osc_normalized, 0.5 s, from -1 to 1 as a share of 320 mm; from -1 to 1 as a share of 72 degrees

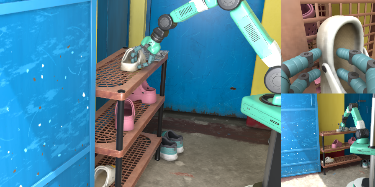R 458 -515 722, 35 -40 -85, 56 -64 53, 22, tips 19 -17 147, 18 21 147, -18 21 147, -18 -21 147. Camera 1331 1120 1231, -45 -83 -34, -88 46 5

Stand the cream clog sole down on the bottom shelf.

[0.000, 0.001, -0.005, 0.000, 0.000, 0.000, 0.85, 0.000, 0.006, -0.002, 0.000, -0.018, 0.000, 0.000, -0.002, -0.002, 0.000, 0.023, 0.000]
